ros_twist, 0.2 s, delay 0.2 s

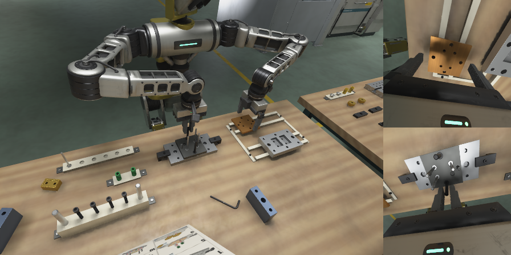R 336 -86 85, 0 0 -100, -2 -100 0, 15. L 338 206 49, 0 0 -100, 100 -3 0, 110. Base. Camera 813 -338 627, -62 35 -70, 42 90 8

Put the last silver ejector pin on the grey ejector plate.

right_twist: {linear: {x: 0.000, y: 0.000, z: 0.060}, angular: {x: 0.00, y: 0.00, z: 0.00}}
right_gripper: {position: 0.015}
left_twist: {linear: {x: 0.000, y: 0.000, z: 0.000}, angular: {x: 0.00, y: 0.00, z: 0.00}}
left_gripper: {position: 0.110}
cmd_vel: {linear: {x: 0.000, y: 0.000}, angular: {z: 0.00}}
